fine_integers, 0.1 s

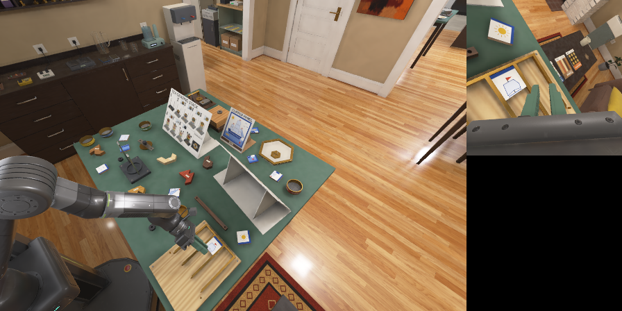R 441 519 925, 75 14 -65, 61 -54 59, 16. Base. Camera 692 405 1728, -43 52 -73, 77 63 -1
44131,51888,92485,22575,13260,11424,1558,0,0,0

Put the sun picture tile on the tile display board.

44310,52415,92756,19445,16077,11374,5558,23,5,1
